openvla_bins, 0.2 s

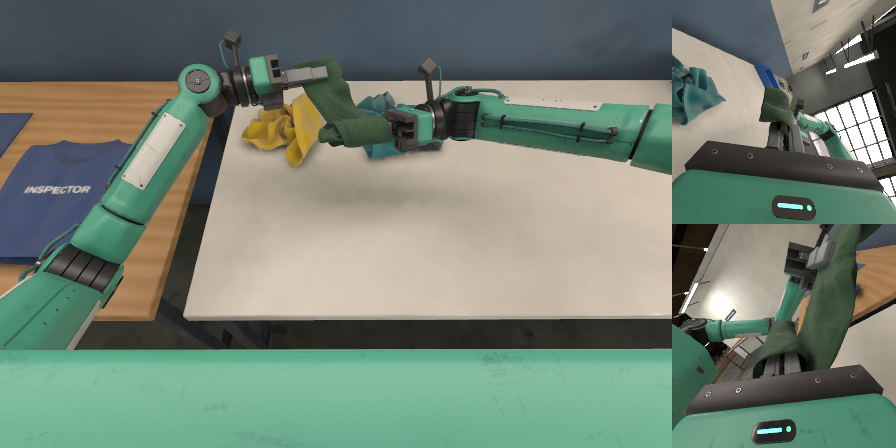R 34 -162 575, -97 19 -12, -19 -42 89, 4. L -29 -274 596, 97 -20 13, 14 6 -99, 4. Base. Head 0 57. Camera 664, 0 -54 -84

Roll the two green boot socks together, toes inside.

126 127 138 128 128 128 0 130 129 118 153 123 131 0 128 128 128 128 128
